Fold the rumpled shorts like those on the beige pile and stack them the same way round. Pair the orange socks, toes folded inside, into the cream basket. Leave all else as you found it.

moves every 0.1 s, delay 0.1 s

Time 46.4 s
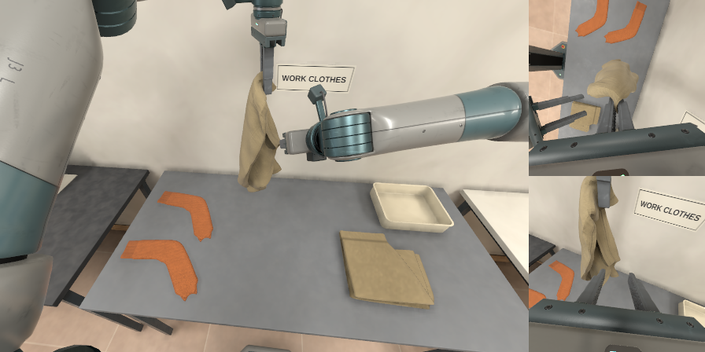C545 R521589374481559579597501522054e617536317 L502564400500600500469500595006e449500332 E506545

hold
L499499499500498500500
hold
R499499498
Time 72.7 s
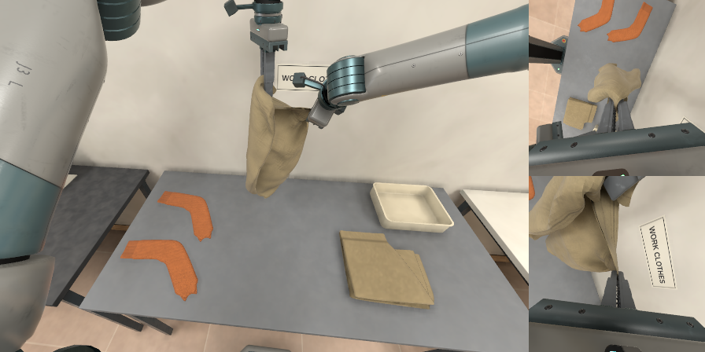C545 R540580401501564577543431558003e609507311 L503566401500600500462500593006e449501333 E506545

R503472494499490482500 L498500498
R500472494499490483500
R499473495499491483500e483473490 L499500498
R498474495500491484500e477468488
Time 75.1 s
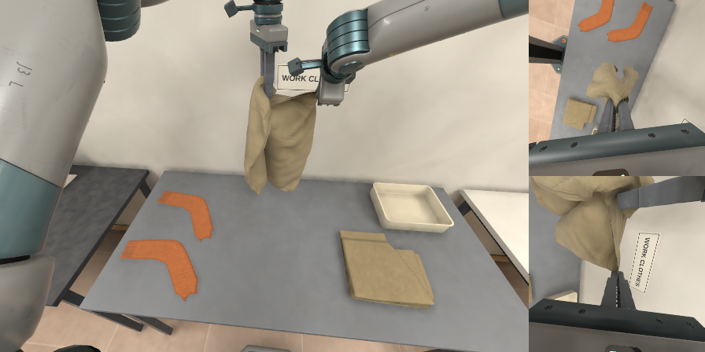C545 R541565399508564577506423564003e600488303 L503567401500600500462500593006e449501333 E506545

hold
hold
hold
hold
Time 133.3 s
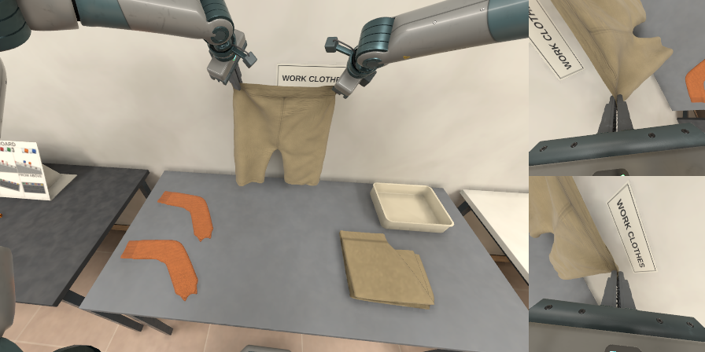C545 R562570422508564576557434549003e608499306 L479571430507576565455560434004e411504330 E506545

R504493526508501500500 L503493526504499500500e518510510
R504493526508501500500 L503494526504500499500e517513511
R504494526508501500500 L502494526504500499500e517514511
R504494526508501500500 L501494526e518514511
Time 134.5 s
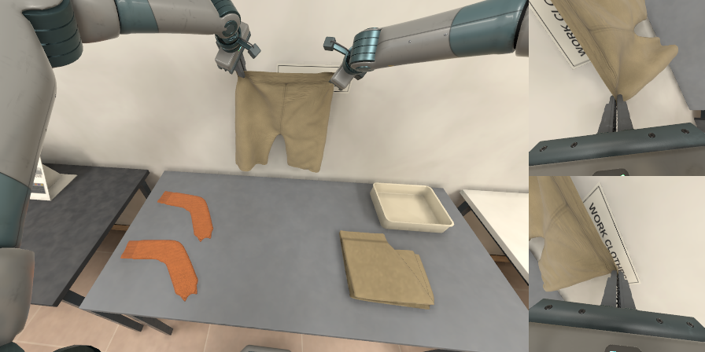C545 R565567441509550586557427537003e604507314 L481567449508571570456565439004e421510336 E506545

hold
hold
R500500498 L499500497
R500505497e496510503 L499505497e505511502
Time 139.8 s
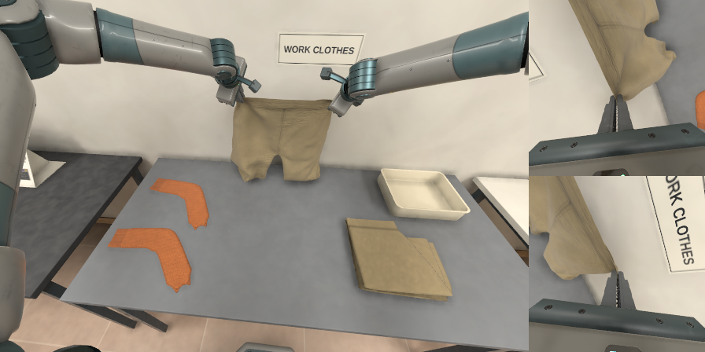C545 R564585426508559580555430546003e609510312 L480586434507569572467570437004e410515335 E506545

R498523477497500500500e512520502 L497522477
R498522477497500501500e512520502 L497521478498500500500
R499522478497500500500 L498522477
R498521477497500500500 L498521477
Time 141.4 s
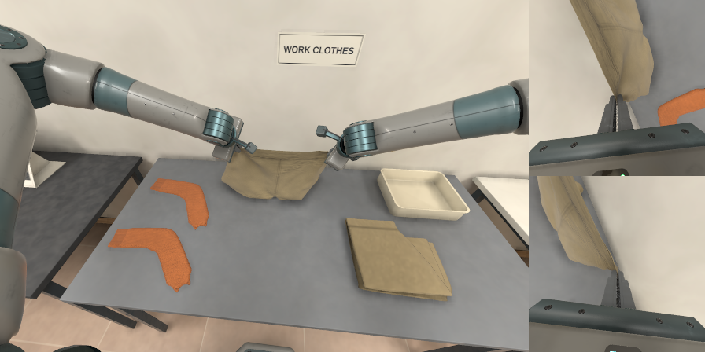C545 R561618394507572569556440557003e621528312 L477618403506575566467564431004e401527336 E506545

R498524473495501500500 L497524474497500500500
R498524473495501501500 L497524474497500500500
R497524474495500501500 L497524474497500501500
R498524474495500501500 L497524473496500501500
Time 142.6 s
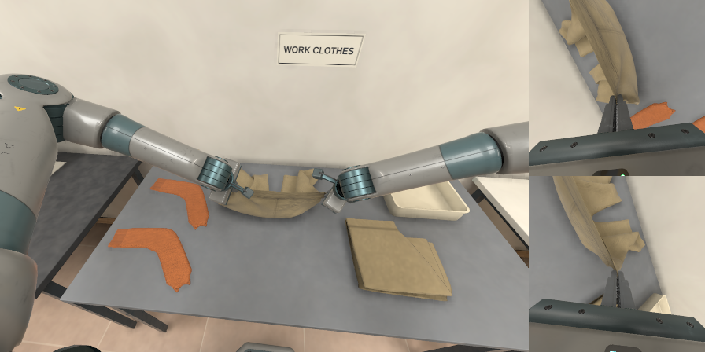C545 R558644368506583555557452566003e625545313 L474644377505583555466553423004e397546338 E506545

R497524474495500500500 L497524473495500500500
R497525474495500500500e502524500 L497524473495500500500
R497525473495500500500 L497524473495500500500
R498525473495500501500e505529495 L497525473495500501500e503515503
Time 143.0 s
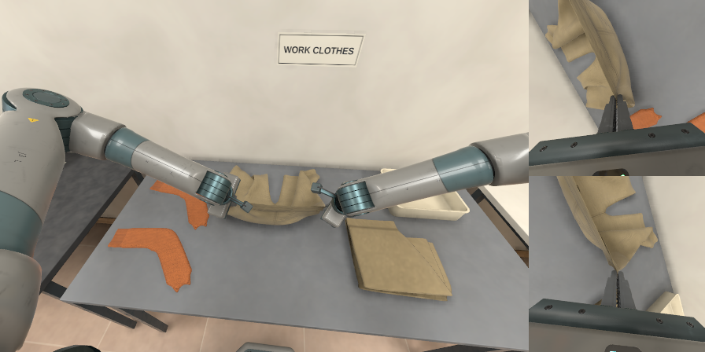C545 R557653360506586550557456569003e625551314 L473653368505586550466549420004e397552338 E506545

R498524473495500501500e504526496 L497524473496500501500e503517501
R498524473495500501500e502524497 L497524473496500501500e499525498
R498524472495500500500e499520499 L497524472495500500500e493530495
R497523471495500500500e498518500 L497523472494500500500e495527495
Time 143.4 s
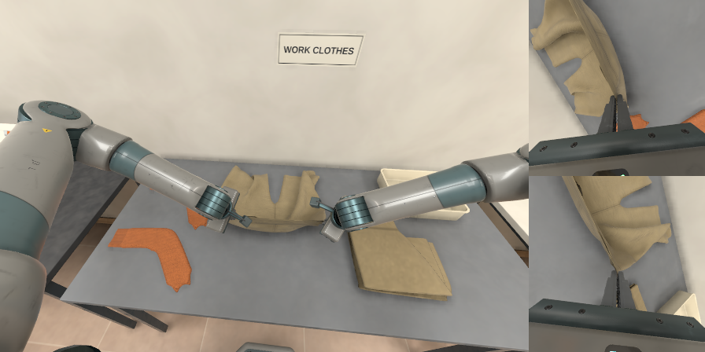C545 R556662351505589545558461572003e626560312 L472662359504589546465544417004e397558338 E506545

R496522470495500500500e498517500 L496523471494500500500
R497522470494500501500e498516499 L497522470494500501500
R498522470494501501500e498516499 L497522469494500501500
R498522470494501501500e498518498 L498522469494500501500
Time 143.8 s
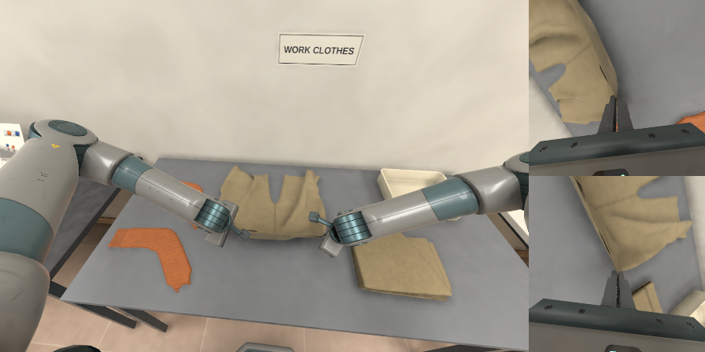C545 R555670341504592539558466574003e626566312 L471670350504592539466538414004e396567337 E506545

R497521469494500500500e501525494 L497521470494500500500
R497520469494500500500e503528491 L497520469494500500500
R497518469494500501500e504525490 L496518469494500500500
R497516468494500501500 L497516468494500501500
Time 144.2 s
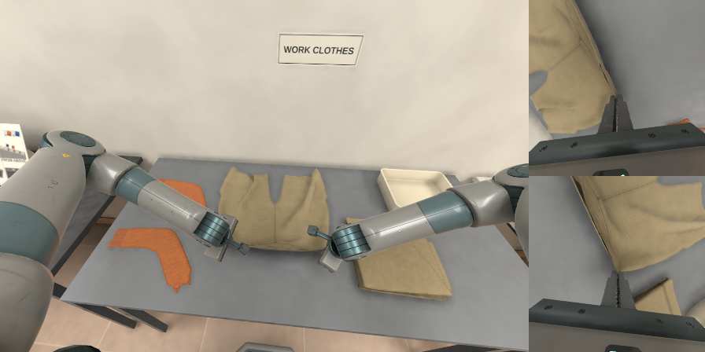C545 R554678331504594533558471576003e626574310 L470678340503594533465532412004e396573336 E506545

R497513468494500501500 L497513468494500501500
R497512467494500500500 L497512467494500501500e496520493
R497511468495500500500 L496511467495500501500e491525489
R497510469495500500500 L496510469495500500500e492523489
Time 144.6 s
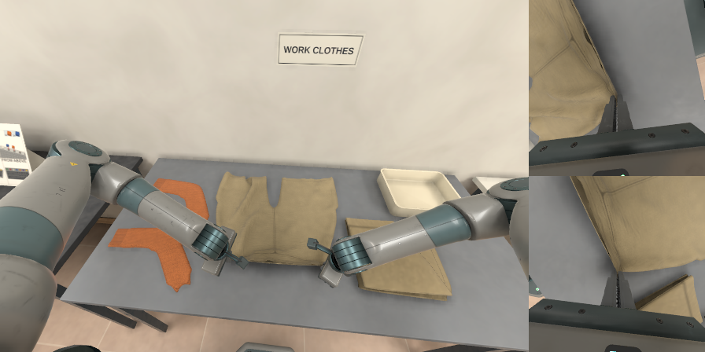C545 R553683320503597526559477578003e626580308 L469683329502597526465525410004e396579335 E506545

R497507478496500501500 L497507478496500500500e495514493
L499503488
R500501495
hold
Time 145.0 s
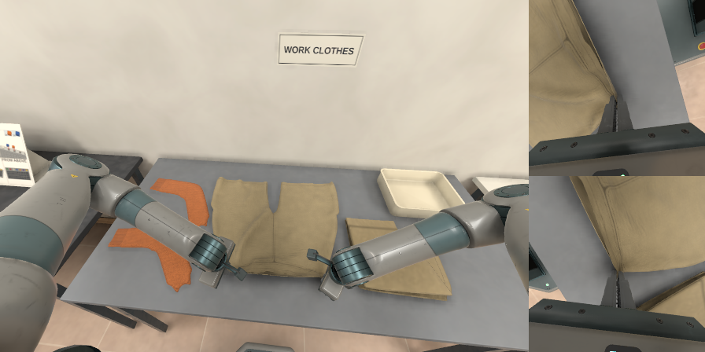C545 R552686313502598521559481579003e626584307 L468686321502598521465521409004e395585332 E506545

hold
hold
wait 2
L500500500
hold
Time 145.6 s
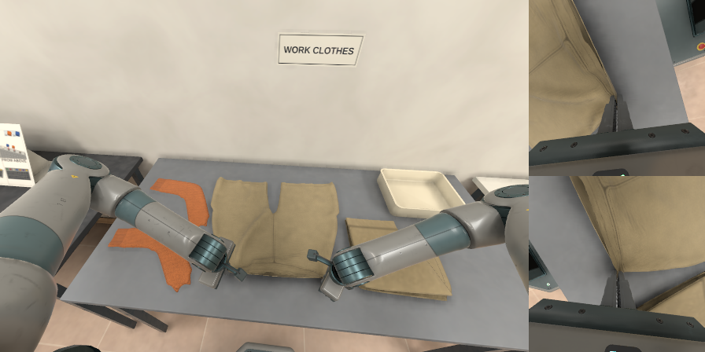C545 R552686312502598521559482579003e626584307 L468686321502598521465520409004e394585332 E506545

hold
hold
E499502
E492514
E481532
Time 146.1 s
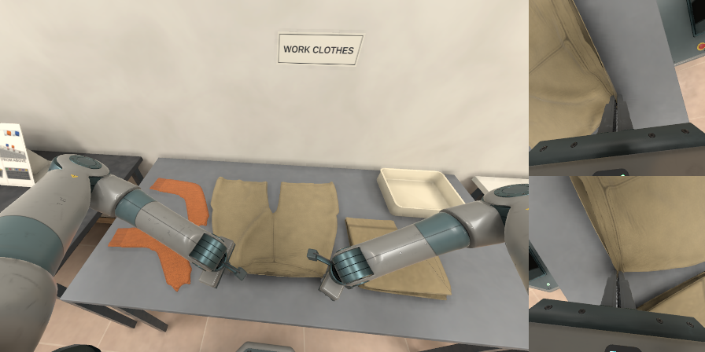C545 R552686312502598521559482579003e626583308 L468687321502598521465520408004e394585331 E506545

E475542
R500500499 E480534
hold
hold
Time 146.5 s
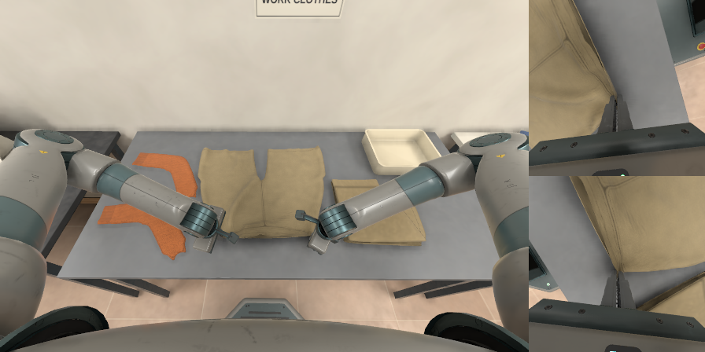C554 R544683319500598521551482584003e619581320 L460684320500598521474520406004e386582324 E500554

hold
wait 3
R500502497
R500505495500500500522
R500505493
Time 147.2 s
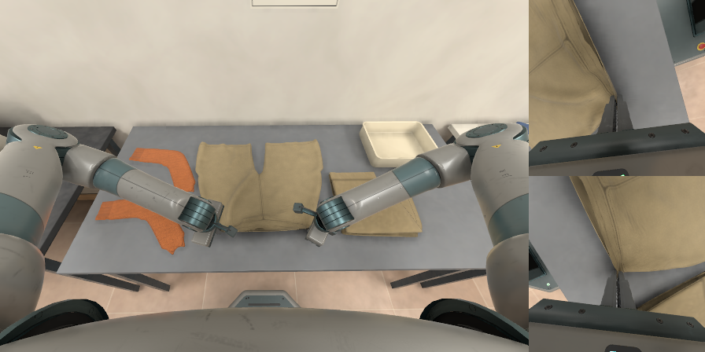C555 R544683319500598521551482584003e618581322 L459683320500598521474520406004e385582323 E500554

R500502492500500500506
R500497491
R500493490
R500491490
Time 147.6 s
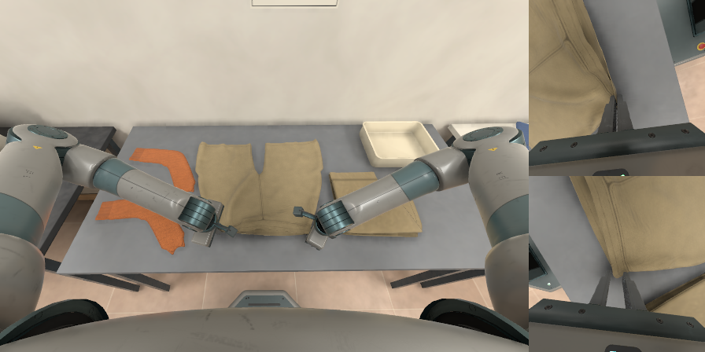C555 R544684317500598521551482584027e618582321 L459683320500598521474520405004e385582323 E500554

R500488491500500500506
R500480493501502500500
R500471495502504501506
R500465497503506501500
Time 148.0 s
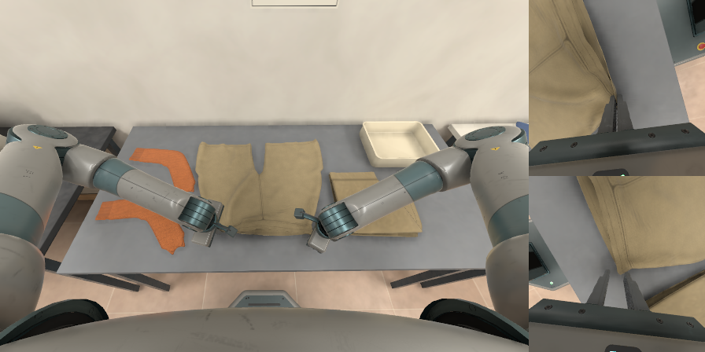C555 R544680314500598521551482584033e618581321 L459683320500598521474520406004e385582323 E500554

R499464501503507501505
R495467517503510503500
R489471535504513506505
R485474548505515508500
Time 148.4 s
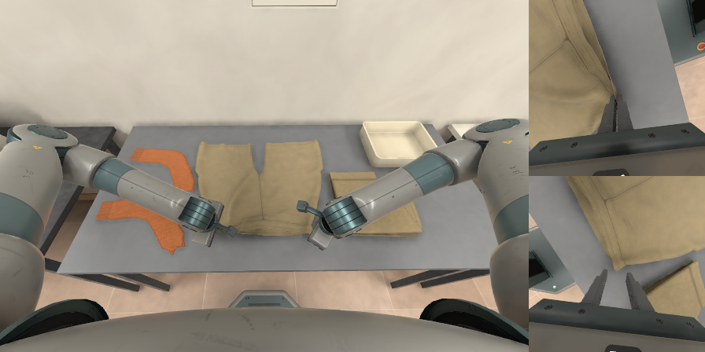C555 R543669315500597525558480579044e620577322 L459683320500598521474520406004e385582323 E500554

R484475554505516508505
R484475555506516508500
R484474555506516508505e497484506
R483474555506516508500e494484508
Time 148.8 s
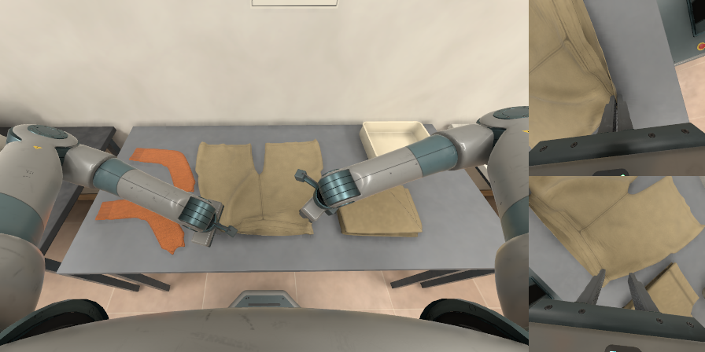C555 R538660333496595530573482565054e620570323 L459683320500598521474520405004e385582323 E500554

R483475555506516509505
R484475555506516508500
R485476552506515508500
R490482536504511506500
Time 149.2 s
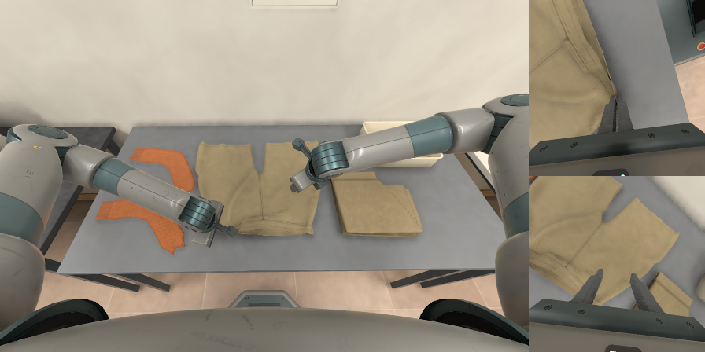C555 R532651352494593537586486549064e618566325 L459683320500598521474520406004e385582323 E500554

R495490518
hold
R500498500501500500500
R500499499
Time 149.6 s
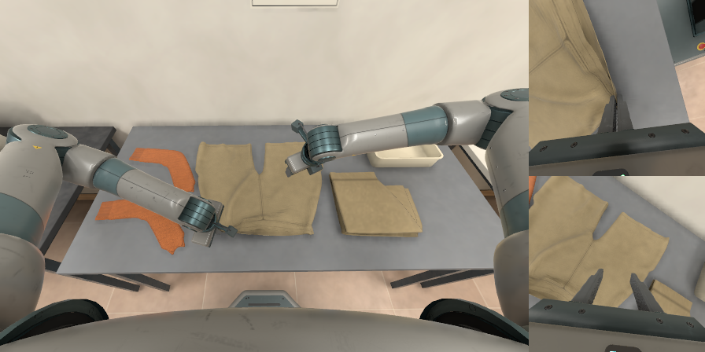C555 R530647361493591541591489540064e616564326 L459683319500598521474520406004e385582323 E500554

hold
hold
L502499500500501500500 B500500503
L504499501 B500500506
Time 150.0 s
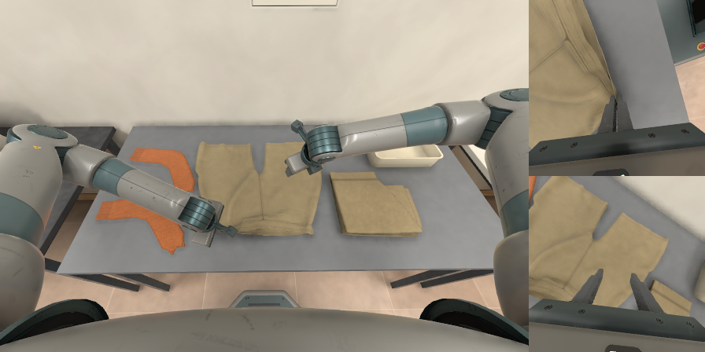C555 R530647362493591541591489540064e616565326 L459683320500598521474520406004e385582323 E500554

L507499502500502500500 B500500508
L509499502500503500500 B500500510
L511499503500504500500 B500500513
L513499504500504500500 B500500516
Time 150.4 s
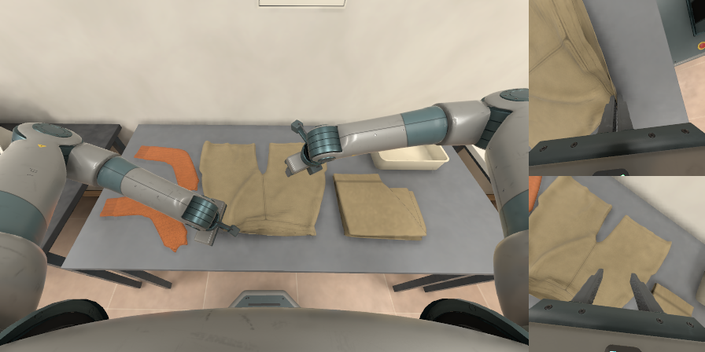C555 R530647362493591541591489540064e617565326 L462683320500598521472520406004e387582324 E500554

L515500505500504500500 B500500518
L517499505500505500500 B500500519
L519499505500505500500 B500500520
L520499505500505500500 B500500522
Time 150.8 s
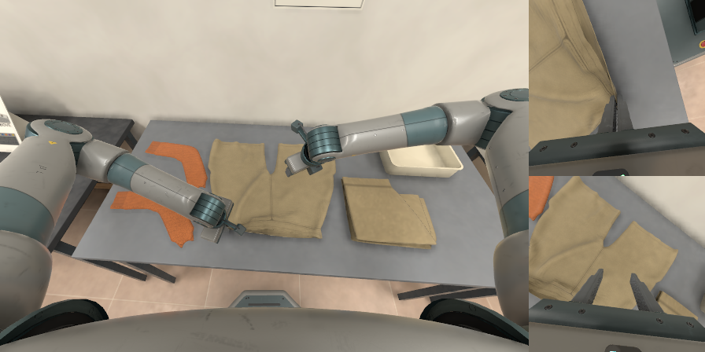C555 R530647362493591541591489540064e617565326 L467683322501598521467520408004e392582327 E500554

L521499505500506500500 B500500522
L521499505500506500500 B500500522
L521499504500506500500e520497510 B500500523
L521499503500506500500e520497510 B500500523
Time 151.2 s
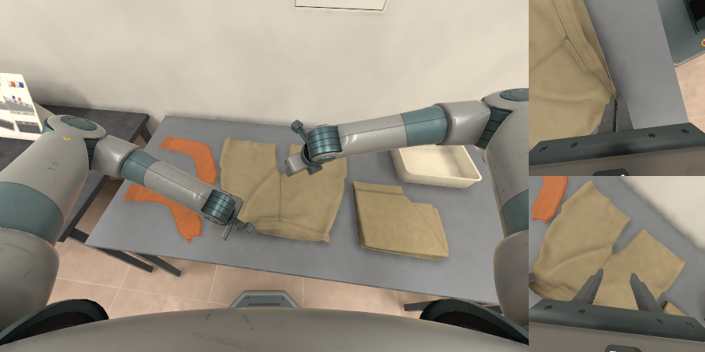C555 R530647361493591541591489540064e617565325 L474683324502598521461520410004e399582331 E500554

L520500503500506500500e519497509 B500500521
L519500503500505500500e519498508 B500500520
L518499503500505500500 B500500519
L517499502500504499500 B500500518
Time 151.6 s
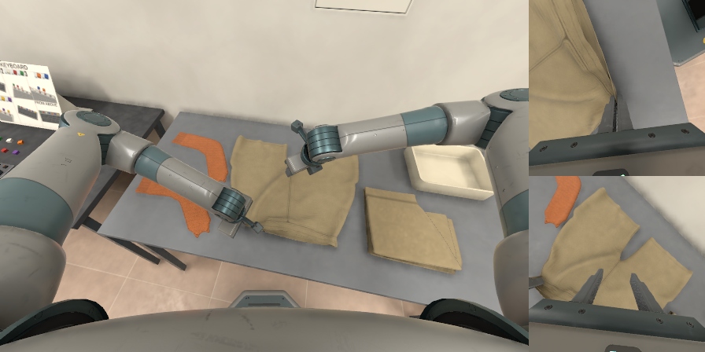C555 R530647361493591541591489540064e617565326 L481683326504598521455520413004e406581334 E500554

L515499501500504499500 B500500516
L513499501500504500500 B500500513
L511499500500503500500 B500500510
L508499500500502500500 B500500508
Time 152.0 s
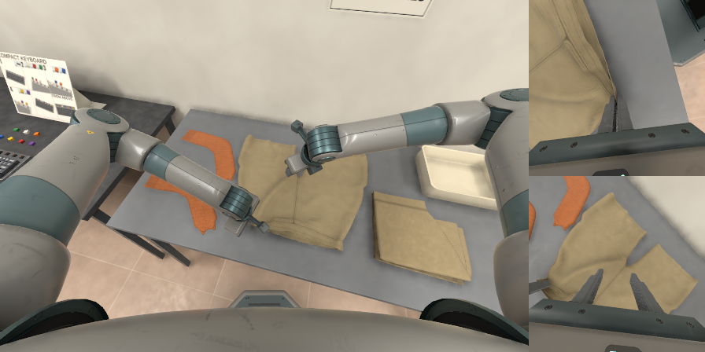C555 R530647361493591541591489540064e617565326 L487683327505598520451520415004e410581335 E500554

L506499499 B500500506
L503499499500501500500
hold
hold
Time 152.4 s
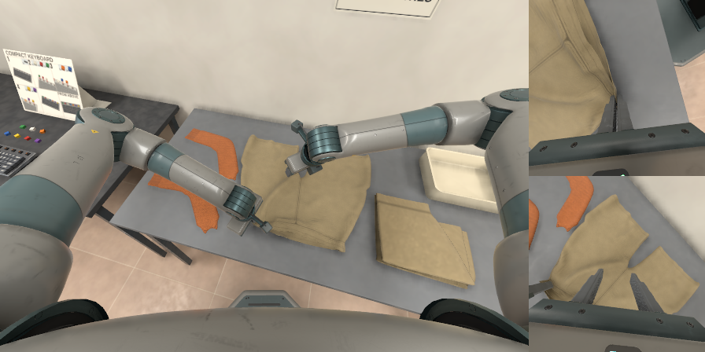C555 R530647361493591541591489540064e616565327 L488683327505598520449520416004e412581335 E500554

hold
R500500499
R499504499e499505500 L500498499e499501501
R499509499e499510500 Le499502502
R499514499e499515500 Le498504503
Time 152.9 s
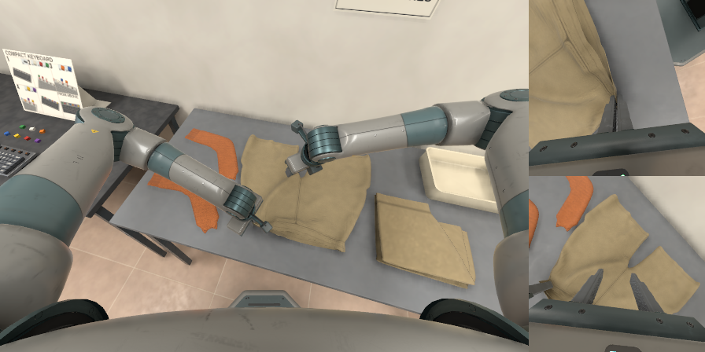C555 R530647362493591541591489540064e616564327 L488683327505598520449520416004e412580335 E500554

R500517499e500519500 Le498505503
R500520499e500521500 Le498506504
R500521499e500523500 Le498506504
R500522499e500524500 L499499499e498506504
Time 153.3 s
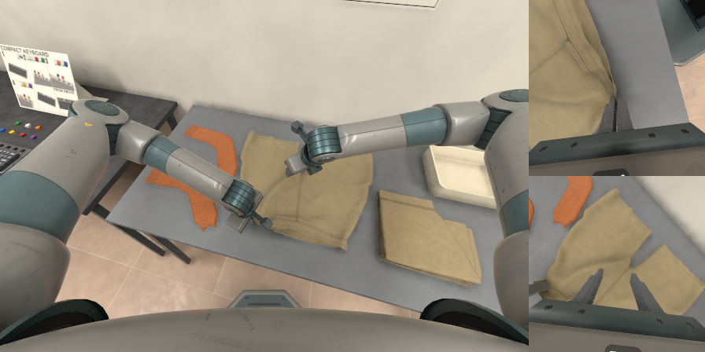C555 R530648362493591541591489540064e616564326 L489676327505598520449520416004e411576336 E500554

R500521499e499523500 Le498506503
R499519499e499521500 Le498505503
R499515499e499517501 L500500499e498505502
R499511499e498512501
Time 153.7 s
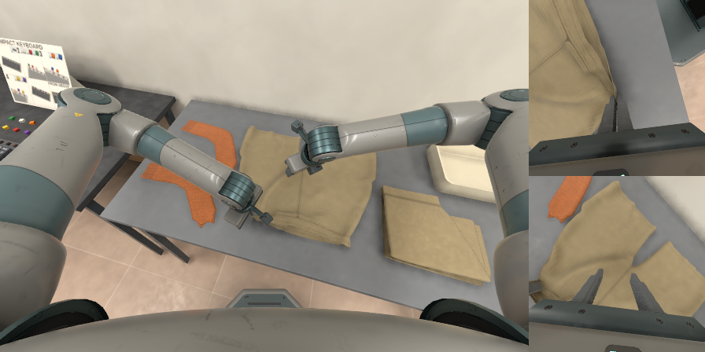C555 R530647362493591541591489540064e616564326 L488668327505598520449520416004e410570337 E500554

R500506499e499509500
Re500503500
hold
hold
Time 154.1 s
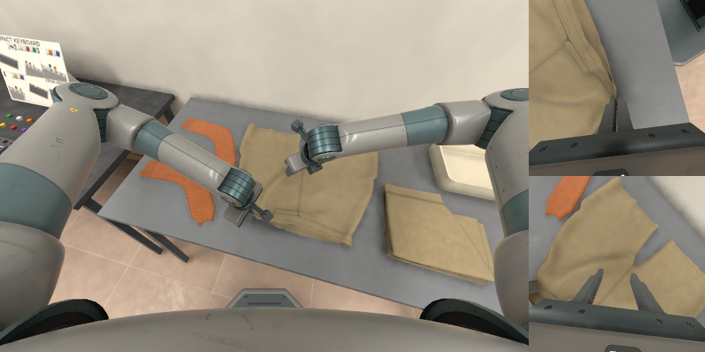C555 R530647362493591541591489540064e616564327 L488666327505598520449520416004e410568338 E500554

hold
R489501516502503501500
R479503533504505502500
R472504546505507503500
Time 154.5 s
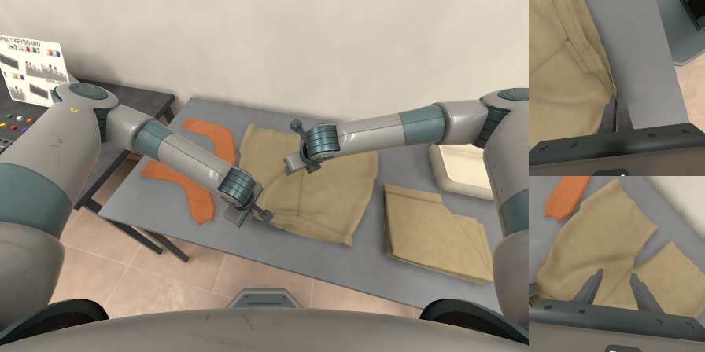C555 R528647365493590543592489538064e615565327 L488666327505598520449520416004e410568338 E500554

R470504550506507504503
R470504550506507504500
R470504549507508504500
R471503550507508504500
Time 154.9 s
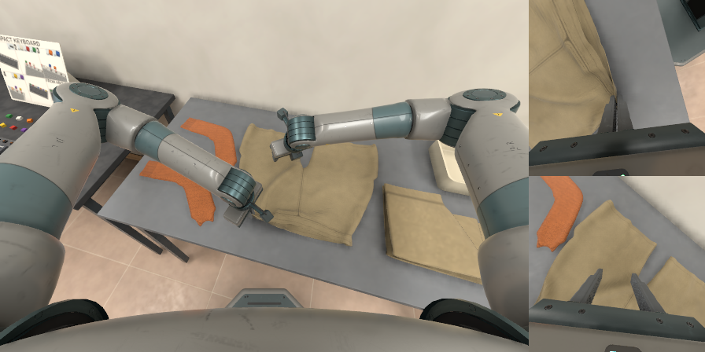C555 R518649382494587548595491530067e605568332 L489666327505598520449520416004e410568338 E500554

R471503550507508504500
R471503550507507504500
R470504550507507504503
R471504550507507504500
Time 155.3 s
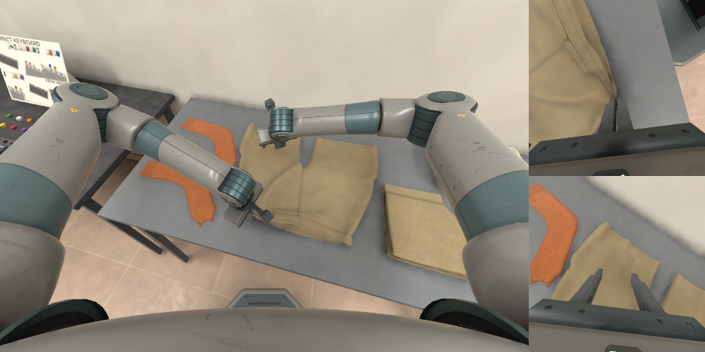C555 R508651399495583555598493520068e592572336 L489666327505598520449520416004e411568338 E500554

R471503550507508504500
R471503549507508504500
R471503549507508504500
R471503550507507504500
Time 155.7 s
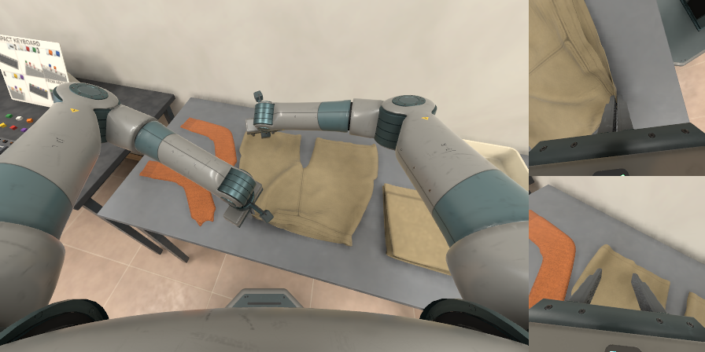C555 R499653417497579562599496510070e577576339 L489666327505598520449520416004e411568338 E500554

R473503547506507504500
R481501532505505503500
R490499516
hold
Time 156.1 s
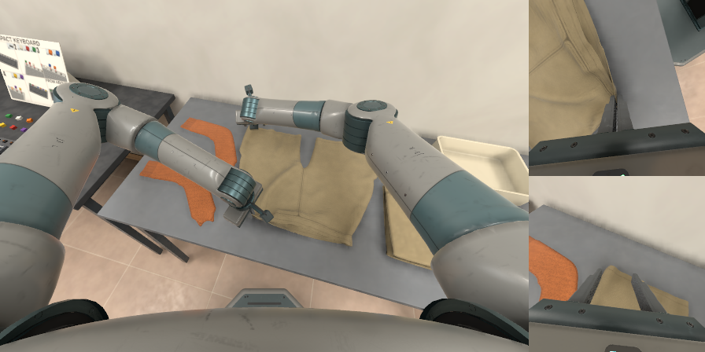C555 R490654431498575566600500503070e559579339 L489666327505598520449520416004e411568338 E500554

R501498500
hold
hold
hold
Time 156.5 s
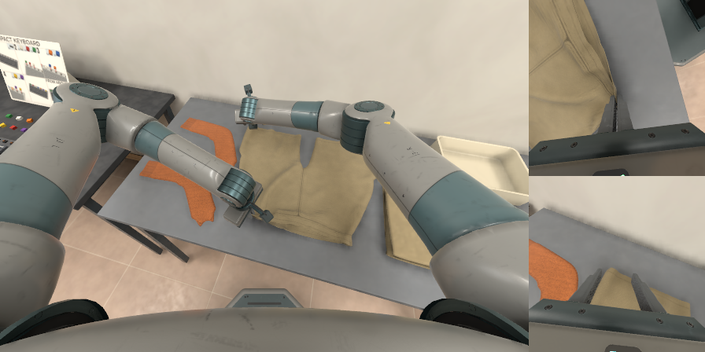C555 R490654432498574567600500502070e558580339 L489666327505598520449520416004e411568338 E500554

R500499499
hold
R500499500
hold
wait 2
